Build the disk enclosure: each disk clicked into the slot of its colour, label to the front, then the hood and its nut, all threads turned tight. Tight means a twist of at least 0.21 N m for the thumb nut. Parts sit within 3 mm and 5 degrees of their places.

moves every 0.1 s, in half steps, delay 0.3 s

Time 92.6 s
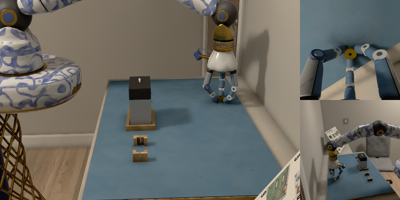C522 R552609525500600501596500529021t500481646i517509647m484509646e479519548

R496442498500496500500
R482420493500484500500
R468414484500472500500
R450422473500456500500e462424501
R433438465499442501500
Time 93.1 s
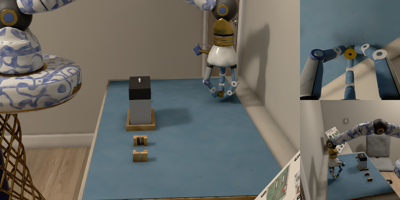C522 R552603525500600501595500530021t500481646i517509647m484509646e478515548

R423456460499432501500
R419470459499428501500
R417476457499428501500
R415478457499426501500
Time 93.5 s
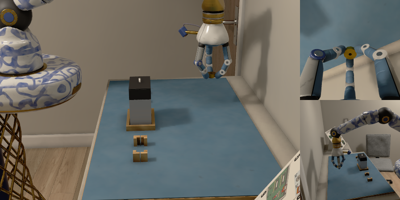C522 R540585519500600500577500563021t500481646i517509647m484509646e466494546

R416478456499426501500
R416476456499426501500
R417476457500428503500
R417478457499428501500e444462479
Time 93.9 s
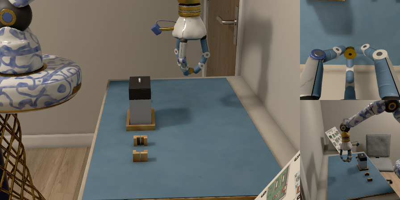C522 R524581511500600500540500592021t500481646i517509647m484509646e457484542

R419478456499426501500e442466483
R422480459499430501500e445470483
R438494468499446501500m515494493
R461508479501464501500
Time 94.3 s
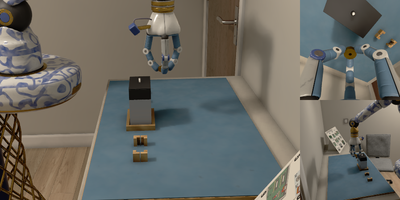C522 R503575500500600500479500598021t500481646i517509647m484509646e440472535

R482510490501482501500
hold
R500500500499500501500
hold
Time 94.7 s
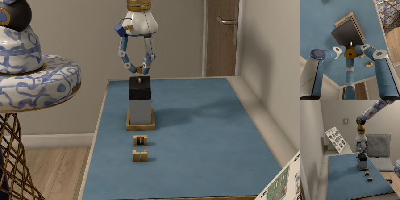C522 R492574494500600500447500585021t500481646i517509647m484509646e434469533

hold
R500504497
R500508497
R501510499
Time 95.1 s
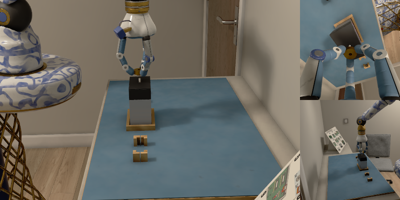C522 R492575494499600500445500584021t500482646i517509647m484509646e434469533

R501508499
R500508500
R500506500
hold
